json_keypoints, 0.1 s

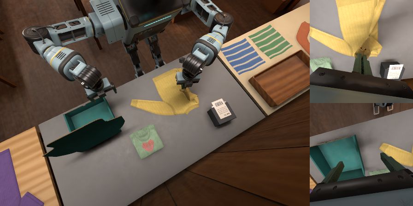R 391 -446 196, 0 0 -100, 0 100 0, 110. L 544 -39 190, 2 0 -100, 38 92 1, 3. Base. Camera 783 -379 956, -28 18 -94, 49 87 2
{"right": {"points": [390.6, -446.1, 315.9, 390.6, -511.1, 195.9, 390.5, -381.1, 195.9]}, "left": {"points": [541.7, -38.9, 310.0, 548.6, -27.9, 190.2, 539.6, -49.4, 190.0]}, "base": [0.0, 0.0, 0.000]}

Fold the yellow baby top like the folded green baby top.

{"right": {"points": [390.5, -446.0, 315.9, 390.5, -511.1, 196.0, 390.5, -381.1, 195.9]}, "left": {"points": [532.5, -19.5, 313.7, 538.0, -10.2, 193.8, 529.7, -28.5, 193.7]}, "base": [-0.1, 0.0, 0.000]}
